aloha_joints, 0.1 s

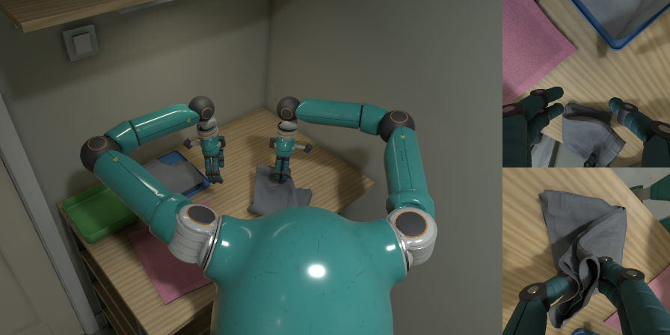R joints 122 39 -84 87 111 -85 -98, 470 10 905, -17 2 -99, -97 16 17, 0, tips 0 -10 145, 12 4 147, -12 5 147. L joints 100 80 -64 112 -74 84 48, 467 206 922, -3 -20 -98, 99 -14 0, 56, tips 0 37 145, 12 -36 147, -12 -36 147. Torso joints 395. Base. Camera -494 146 1820, 74 -3 -67, 0 -100 4
[1.750, 1.391, -1.111, 1.956, -1.289, 1.463, 0.843, 0.44, 0.000, 0.037, 0.145, 0.012, -0.036, 0.147, -0.012, -0.036, 0.147, 2.135, 0.680, -1.474, 1.524, 1.946, -1.490, -1.709, 0.00, 0.000, -0.010, 0.145, 0.012, 0.004, 0.147, -0.012, 0.005, 0.147, 0.395, 0.000, 0.000, 0.000]

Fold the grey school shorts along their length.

[1.753, 1.393, -1.109, 1.957, -1.287, 1.465, 0.844, 0.45, 0.000, 0.037, 0.145, 0.012, -0.036, 0.146, -0.012, -0.037, 0.147, 2.127, 0.668, -1.500, 1.468, 1.962, -1.483, -1.762, 0.00, 0.000, 0.016, 0.131, 0.012, -0.016, 0.136, -0.012, -0.016, 0.136, 0.394, 0.000, 0.000, 0.000]
